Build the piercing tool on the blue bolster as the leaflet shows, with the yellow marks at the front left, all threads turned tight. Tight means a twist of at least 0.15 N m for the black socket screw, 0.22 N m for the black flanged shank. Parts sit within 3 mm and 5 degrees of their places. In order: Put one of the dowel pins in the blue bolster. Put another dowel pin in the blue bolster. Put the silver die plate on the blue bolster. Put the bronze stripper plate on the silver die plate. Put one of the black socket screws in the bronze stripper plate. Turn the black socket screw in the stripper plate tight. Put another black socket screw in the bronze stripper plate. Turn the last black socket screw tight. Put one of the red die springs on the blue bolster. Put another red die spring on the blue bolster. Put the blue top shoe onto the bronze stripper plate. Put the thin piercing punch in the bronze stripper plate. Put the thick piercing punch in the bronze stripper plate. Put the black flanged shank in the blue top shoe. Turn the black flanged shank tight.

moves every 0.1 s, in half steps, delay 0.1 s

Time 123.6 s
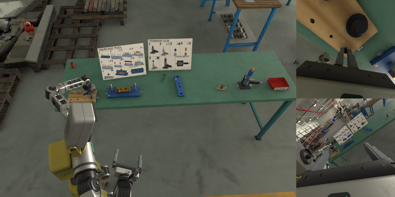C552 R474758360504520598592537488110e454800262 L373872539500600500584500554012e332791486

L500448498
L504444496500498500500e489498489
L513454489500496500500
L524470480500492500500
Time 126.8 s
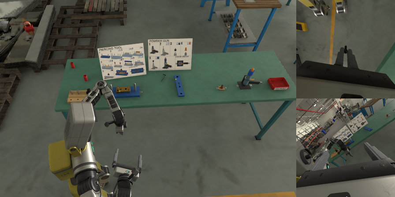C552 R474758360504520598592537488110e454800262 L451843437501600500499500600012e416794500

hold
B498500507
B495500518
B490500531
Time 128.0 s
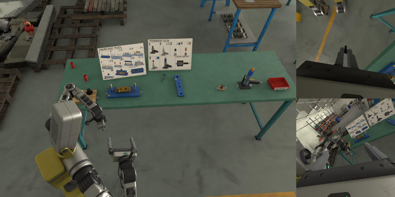C552 R460758382470520593591537521110e475800282 L412843446501600500465500594012e357794493

B478499568
R502500500 B481499561
B483499552
B486499542
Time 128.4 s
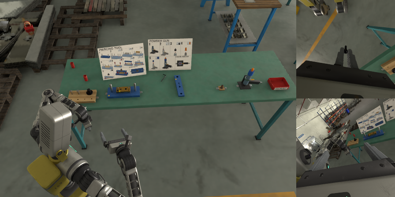C552 R448758392452520585584537539110e484800297 L388843445501600501446500584012e325794479

L502500498 B490500530
R502500498 B495500517
B500500507
B507500503
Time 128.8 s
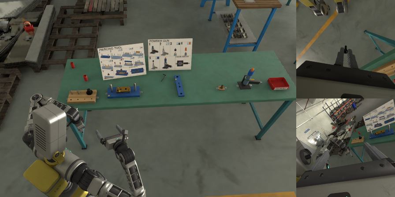C552 R442758396444520580580536547110e487800305 L377843442501600501438500579012e311794471

B515500505
L502502502 B524500510
B533501515
B541501518
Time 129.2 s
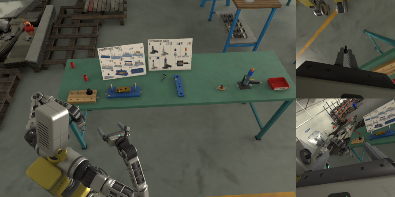C552 R445758402442520579579536549110e491800312 L379843447501600501437500578012e313794475

B548501520
L500500502 B554501523
B559501525
B563501527
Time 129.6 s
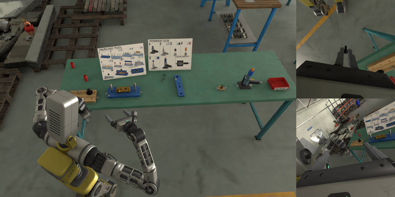C552 R452758424438520576576537553110e504800337 L384843465501600501432500574012e316794489

R500500502 B566502529
B569502530
B570502530
B569502529
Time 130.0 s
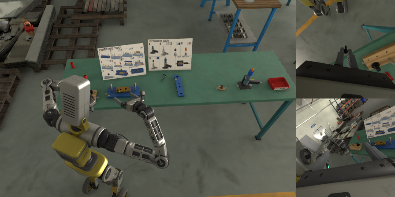C552 R461758456431520570571537560110e519800374 L389843491501600501426500568012e319794509

B567502529
B565502528
B561501526
B556501524
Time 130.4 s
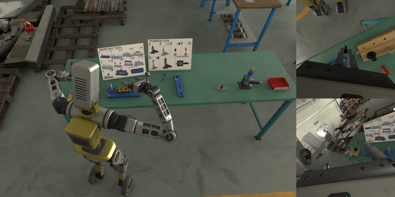C552 R467758490425520563566537566110e532800413 L392843519500600501421500561012e321794530

B550501522
B544501519
B537501515
B528500512
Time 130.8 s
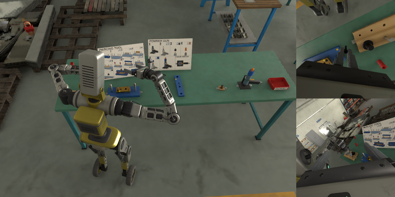C552 R469758516421520558561537570110e540800443 L393843539500600501417500555012e321794545

B519500508
B511500505
hold
hold
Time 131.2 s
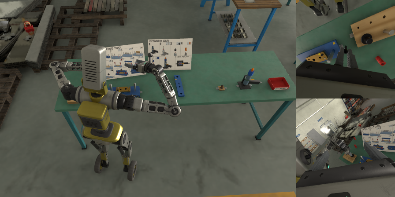C552 R470758526420520556559537572110e542800456 L393843548500600501415500553012e321794552

hold
hold
hold
hold
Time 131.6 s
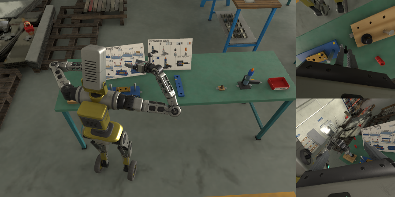C552 R470758526420520556559537572110e542800456 L393843548500600501415500553012e321794552

hold
L509496513500494500500
L518494526500486500500
L532490543500476500500
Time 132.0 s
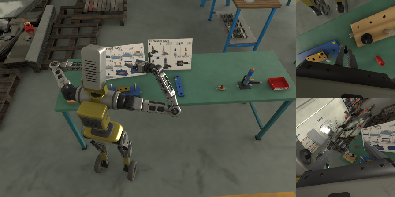C552 R469758526420520556559537572110e542800456 L394843549500600501414500552012e322794552

L541488556500468500500
L546486563500464500500
L551488561500462500500
L551490555500462498500
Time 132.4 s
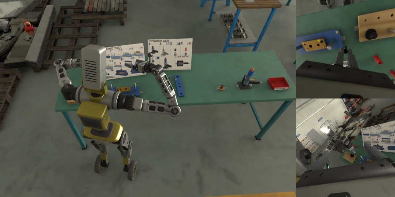C552 R470758526420520556559537572110e542800456 L402840560500600500405500532012e330793557

L552492549500464498500
L553494539500464500500
L555496529502462500500
L556500519502462500500
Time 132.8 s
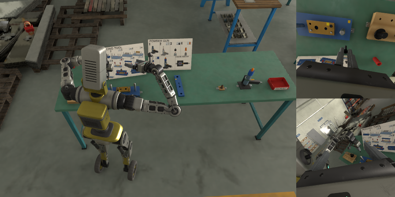C552 R469758526420520556559537572110e542800456 L413839571500600499400500504012e342792561

L557504511500462500500e557494509
L560508504500462498500e556496505
L561510496500464498500e556502505
L562514484500464500500e556504501
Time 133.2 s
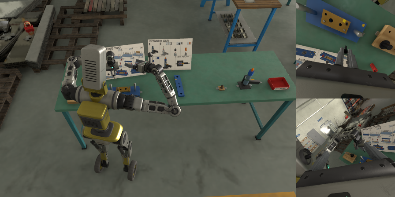C552 R470758526420520556559537572110e542800456 L426839573500600500403500475012e355791563

L563516474500462500500
L565520466500462500500
L566520460500464498500
L562520460500466498500
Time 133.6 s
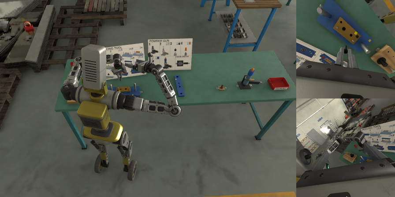C552 R470758526420520556559537572110e542800456 L440843568500600499414500449012e368792563

L556520461500468500500
L543516466500474500500
L532516475500482498500
L522526484500488498500
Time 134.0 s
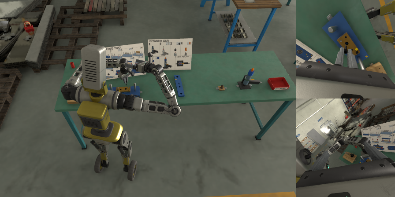C552 R470758526420520556559537572110e542800456 L452847560500600500428500430012e379795561

L513538489
L507536495500498500500
L500528500e500506500
L500514500
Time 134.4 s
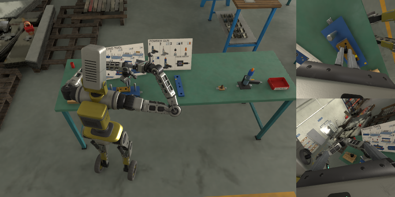C552 R470758526420520556559537572110e542800456 L455854557501600500433500426012e383799559

hold
L500500500
hold
hold
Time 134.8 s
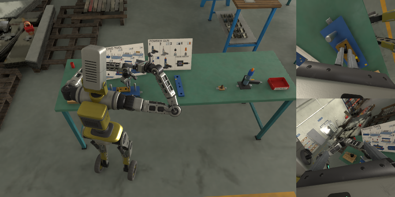C552 R470758526420520556559537572110e542800456 L455856557501600500433500426012e383799560

hold
L500508500
L500516500498498500500
L500518500
L500516500
